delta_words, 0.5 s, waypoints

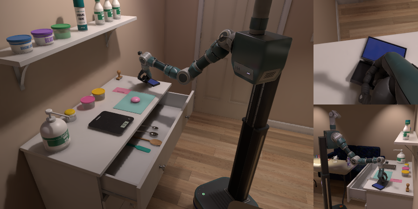R -126 732 1591, -59 81 5, 69 46 56, 0, tips 18 38 106, 19 51 108, 6 43 69, -10 41 61, -22 40 56. Camera 1727, 0 51 86, 100 0 0

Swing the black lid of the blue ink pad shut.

R right 10 up 17 away 7 tipnear 14 tipleft 18t500502499i500498499m500500500r500500500l500500500
